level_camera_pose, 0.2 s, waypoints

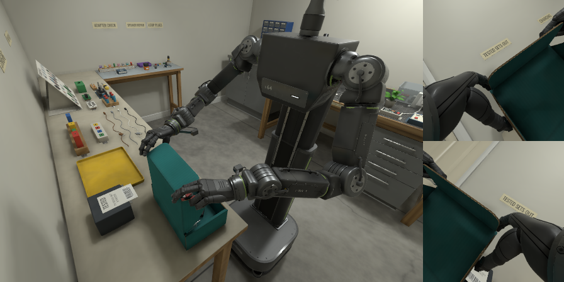R -177 413 503, -31 70 -64, -41 -71 -57, 74, tips 15 -4 105, 20 83 105, 6 83 105, -9 33 56, -18 32 50. L -41 414 320, -70 70 -12, 67 71 22, 75, tips 15 5 104, 20 -83 105, 5 -83 106, -8 -34 56, -18 -33 50. Base. Camera 627, 3 57 82, 100 -4 0
R456603376469570436459429443074t500500500i500500500m500500500r500500500l500500500 L490603330430570488567571522075t500500500i500500500m500500500r500500500l500500500 B500500500

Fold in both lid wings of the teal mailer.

R457604373477576439459436435074t502500500l500501500 L488604332435576495574564521075t502499500l500500501
